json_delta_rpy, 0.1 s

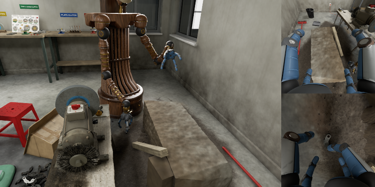R 464 -221 65, 1 0 -100, 89 -45 0, 127, tips 0 -74 180, 10 0 175, 0 73 180, -65 0 181. L 643 197 758, 66 -56 -50, -13 -74 66, 195, tips 0 110 179, 110 0 179, 0 -110 179, -110 0 179. Base. Camera 1812 -1103 1257, -70 56 -44, 61 79 3

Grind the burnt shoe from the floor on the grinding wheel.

{"right": {"grip": 0.97, "thumb": {"thumb_x": 0.0, "thumb_y": -10.1, "thumb_z": -1.7}, "index": {"index_x": 20.2, "index_y": 0.0, "index_z": -5.0}, "middle": {"middle_x": 0.0, "middle_y": 6.9, "middle_z": -1.1}, "ring": {"ring_x": -15.3, "ring_y": 0.0, "ring_z": -2.5}}}
